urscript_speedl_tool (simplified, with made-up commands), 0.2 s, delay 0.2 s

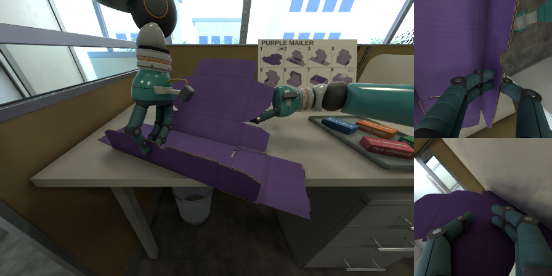R 110 141 414, -97 16 19, 1 78 -62, 31, tips 0 -25 146, 12 23 147, -12 24 147. L -116 174 256, -13 97 -19, -42 -23 -88, 0, tips 0 26 144, 12 12 139, -12 12 140. Base. Head 0 32. Camera 223, 0 53 85, 100 0 0

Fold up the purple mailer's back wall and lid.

right: speedl(in_tool([-0.114, -0.009, 0.084, -0.61, 0.06, -0.72]), a=5)
right: rq_move(191)
right: set_thumb([0.000, 0.000, 0.000])
right: set_index([0.000, 0.000, 0.000])
right: set_middle([0.000, 0.000, 0.000])
left: speedl(in_tool([0.000, 0.000, 0.000, 0.00, 0.00, 0.00]), a=5)
left: rq_move(255)
left: set_thumb([0.000, 0.000, 0.000])
left: set_index([0.000, 0.000, 0.000])
left: set_middle([0.000, 0.000, 0.000])
set_base([0.000, 0.000, 0.00])
set_head([0.00, 0.00])
